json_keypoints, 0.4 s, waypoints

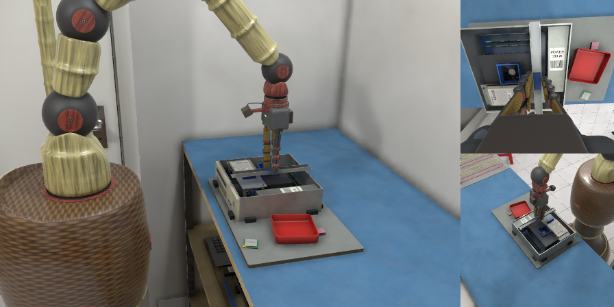R 558 48 129, 0 0 -100, 4 -100 0, 20. Camera 184 -1145 686, 19 90 -39, 98 -20 1
{"arm": {"points": [557.5, 48.5, 248.9, 556.7, 68.2, 128.8, 558.5, 28.3, 128.9]}}

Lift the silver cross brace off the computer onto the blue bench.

{"arm": {"points": [554.8, -94.7, 250.3, 554.2, -79.2, 130.3, 555.6, -110.6, 130.4]}}
